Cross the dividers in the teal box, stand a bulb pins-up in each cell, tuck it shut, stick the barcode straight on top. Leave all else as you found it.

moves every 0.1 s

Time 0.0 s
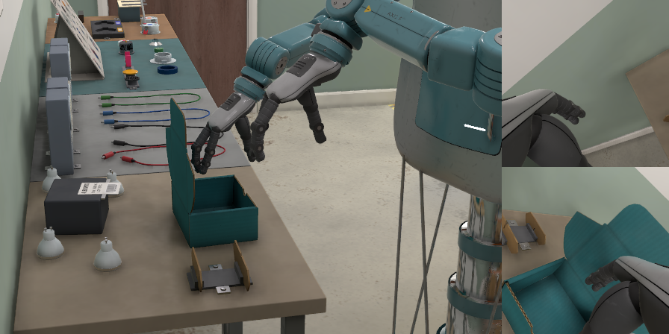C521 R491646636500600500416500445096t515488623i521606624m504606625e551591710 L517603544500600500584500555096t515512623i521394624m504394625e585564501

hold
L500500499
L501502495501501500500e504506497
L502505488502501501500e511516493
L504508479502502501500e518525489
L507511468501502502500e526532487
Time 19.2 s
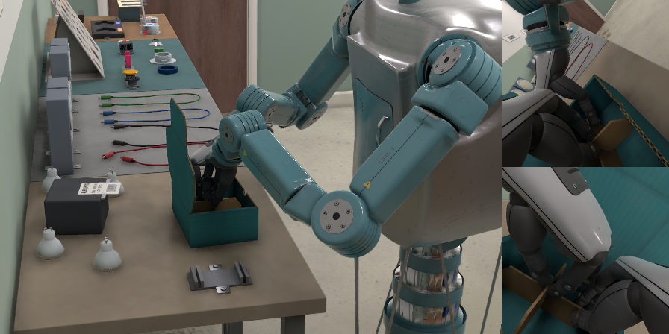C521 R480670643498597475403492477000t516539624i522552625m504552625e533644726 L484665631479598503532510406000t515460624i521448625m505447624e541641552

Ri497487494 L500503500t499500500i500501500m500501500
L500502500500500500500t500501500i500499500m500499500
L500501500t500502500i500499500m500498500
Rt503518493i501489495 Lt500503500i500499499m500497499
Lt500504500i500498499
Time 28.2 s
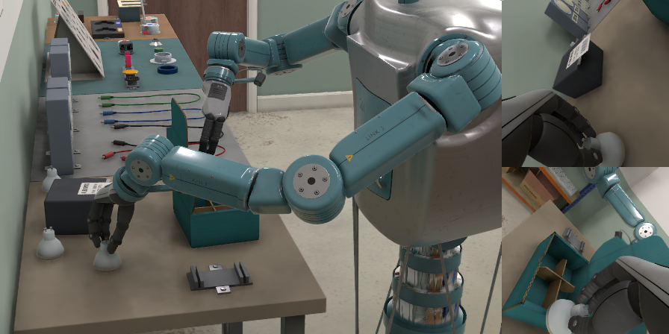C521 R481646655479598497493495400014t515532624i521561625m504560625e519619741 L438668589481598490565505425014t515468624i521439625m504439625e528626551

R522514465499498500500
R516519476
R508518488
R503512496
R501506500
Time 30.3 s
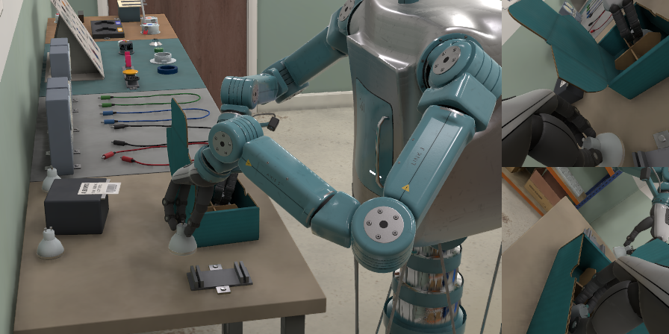C521 R489667642479598496495495400017t515530624i521563625m504562625e522631734 L476654580480598491563506423014t515468624i521439625m504439625e554633525

R500500500i500502500m500502500 L548486516500501500500i500509497m500503498
R500496500i500501500m500502500 L537485530500502499500
R500491500i500501500m500503500 L526486543500502499500
R500486501t500499500i500501500 L514487551
R499481501m500501500 L507490554500501499500
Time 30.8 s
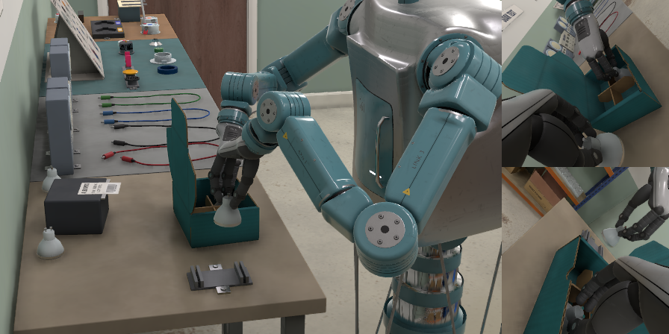C521 R489665642479598496495495400021t515529624i521565625m504565625e521630734 L493648594480598491561505421013t515468624i522439625m504439624e552636529

R497474505499503498500 L503494555500502499500
R495470512497507495500 L501500554
R492473524497511493500 L500510547501502500500
R488480534496513491500 L500519537
R486484539496514490500 L500521522
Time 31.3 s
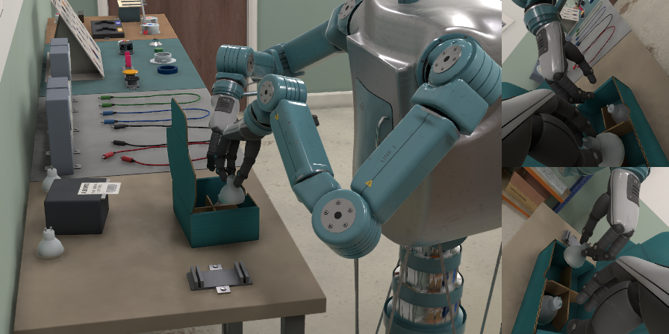C521 R486651651488599494481492402023t515528624i521565625m504566625e522621742 L494650622481598492559505420013t515468624i522439625m504439624e541639549

R485485540496514490500 L501517510
R485484539496514490500 L500510502
R486485539496514491500
R487486537496513492500
R489489532497511492500
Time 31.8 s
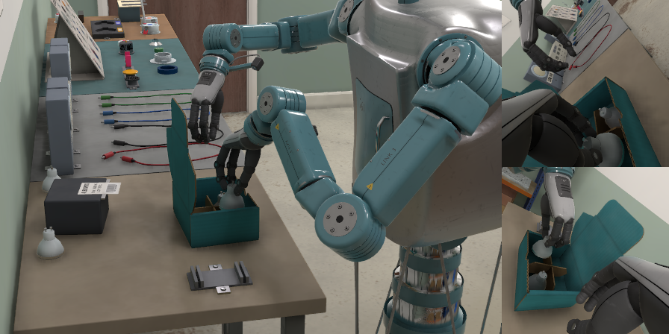C521 R479643671502599488456490411023t515528624i521565625m504566625e531606755 L494654624481598492559505420013t515468624i522439625m504439624e543641550

R492493523498508494500
R494498514499505497500
R497500507500503499500
hold
hold
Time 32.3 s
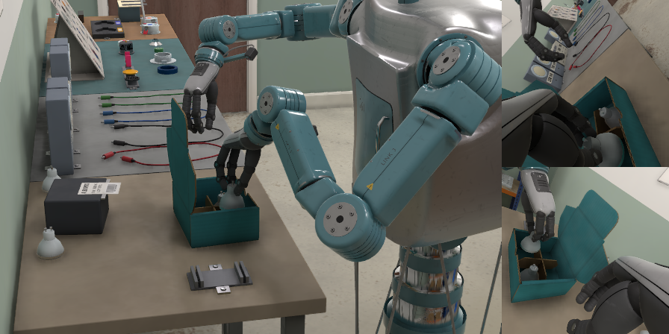C521 R476641678507599485447491416023t515528624i521565625m504566625e534600758 L494654624481598492559505420013t515468624i522439625m504439624e543641550

hold
hold
hold
R501501499
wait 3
L501504501
L502510501
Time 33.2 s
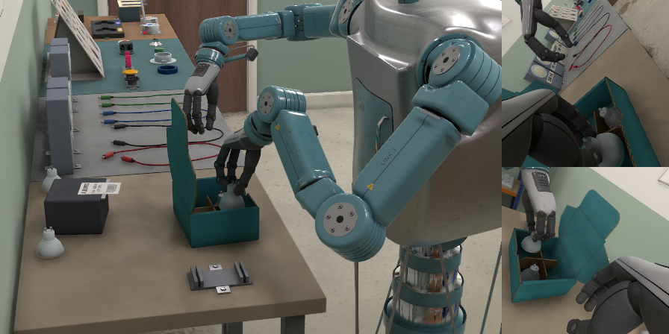C521 R477642678507599486447491415023t515528624i521565625m504566625e534601757 L494655624481598492559505420013t515468624i522439625m504439624e543641550

L501518501
L500523500
L500522500
L500517500
L500513500t503488496m501502500
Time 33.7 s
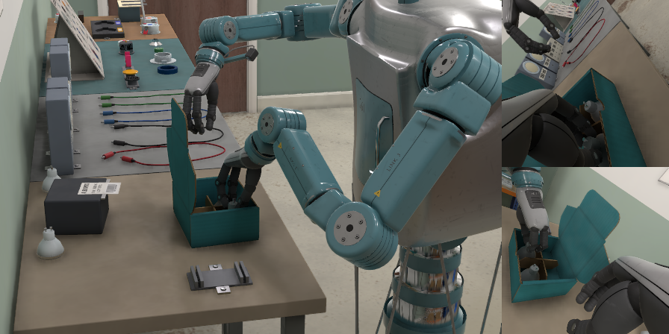C521 R477642678507599486447491415023t515528624i521565625m504566625e534601757 L495665625481598492559505420013t515468624i522439625m504439624e548645549

L500509500t502491497i499507498
L500505500t501497499i500502499m500501500
Lt500501500i500499500m499500499
Lt500501500m499499499
Lt500502500i500498500m500498499
Lt500502500i500497500m500497500
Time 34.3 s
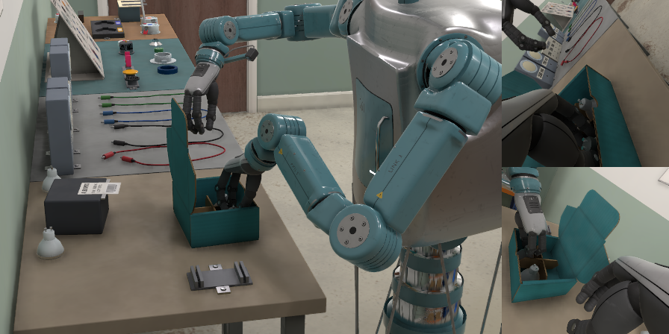C521 R477642678507599486447491415023t515528624i521565625m504566625e534601757 L495667625481598492559505420017t514470624i522437625m503438624e549645549

Lt500503500i500497500m500497500
hold
Lm500499501
Li499499500m500499501
Lt501500500
hold
L500499500m501499500
L500496500
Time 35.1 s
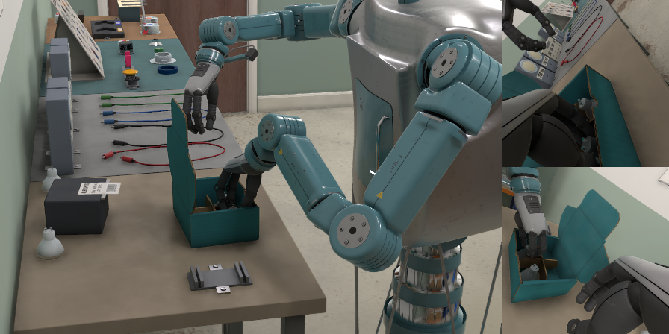C521 R477642678507599486447491415023t515528624i521565625m504566625e534601757 L495667625481598492559505420023t515473624i521434625m504435625e549645549

L500491500
L500485500
L500480500m500499500
L500473500t500496499i500503499m500501500
L500469500t500499500i500501500
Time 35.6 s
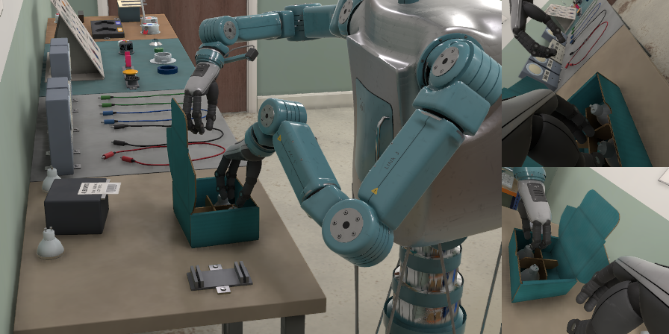C521 R477642678507599486447491415023t515528624i521565625m504566625e534601757 L495659625481598492559505420023t515472624i521434625m504434625e545643549

L500474500t500497499i500502499m500501500
L500483500499500500500t501493498i500504499m500501499
L500491500t501489497i500507498m500503499
Lt501490498
hold
